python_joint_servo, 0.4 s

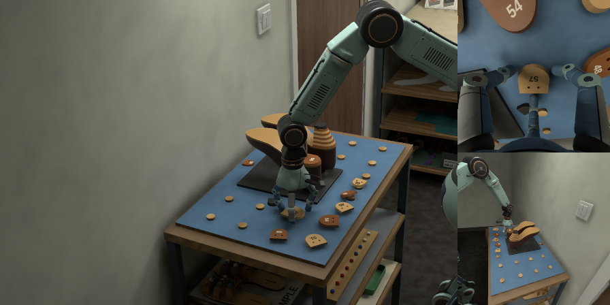R joints -30 45 98 -5 33 -15, 446 263 30, 0 0 -100, 66 75 0, 68, tips 0 -42 146, 36 21 146, -37 21 146. Torso joints 309. Base. Camera -188 1582 1001, 47 -75 -47, -86 -50 -7
arm.servo_j([-0.517, 0.785, 1.704, -0.084, 0.573, -0.263])
arm.gripper.move(0.068)
arm.move_thumb(0.000, -0.042, 0.146)
arm.move_index(0.036, 0.021, 0.146)
arm.move_middle(-0.037, 0.021, 0.146)
torso.move(0.309)
base.move(0.000, 0.000, 0.000)

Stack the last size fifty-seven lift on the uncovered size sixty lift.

arm.servo_j([-0.517, 0.787, 1.705, -0.084, 0.569, -0.263])
arm.gripper.move(0.055)
arm.move_thumb(0.000, -0.035, 0.147)
arm.move_index(0.031, 0.018, 0.146)
arm.move_middle(-0.031, 0.018, 0.146)
